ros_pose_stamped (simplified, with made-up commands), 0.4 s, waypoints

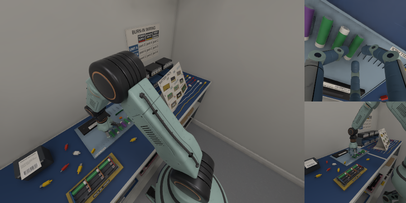R 469 80 45, 1 0 -100, -3 100 0, 29, tips 0 -23 146, 19 11 147, -20 12 147. Base. Camera 26 149 680, 47 -53 -70, -75 -66 0
pose: {position: {x: 0.4693, y: 0.0797, z: 0.0451}, orientation: {x: -0.013, y: 1.000, z: -0.001, w: 0.003}}
gripper: {position: 0.0294}
thumb: {thumb_x: 0.0000, thumb_y: -0.0226, thumb_z: 0.1462}
index: {index_x: 0.0193, index_y: 0.0110, index_z: 0.1465}
middle: {middle_x: -0.0201, middle_y: 0.0116, middle_z: 0.1466}
base: {forward: 0.0000, left: 0.0000, turn_left: 0.000}

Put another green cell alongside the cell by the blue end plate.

pose: {position: {x: 0.4692, y: 0.0797, z: 0.0248}, orientation: {x: -0.012, y: 1.000, z: -0.001, w: 0.004}}
gripper: {position: 0.0293}
thumb: {thumb_x: 0.0000, thumb_y: -0.0227, thumb_z: 0.1462}
index: {index_x: 0.0192, index_y: 0.0109, index_z: 0.1466}
middle: {middle_x: -0.0200, middle_y: 0.0117, middle_z: 0.1466}
base: {forward: 0.0000, left: 0.0001, turn_left: 0.000}
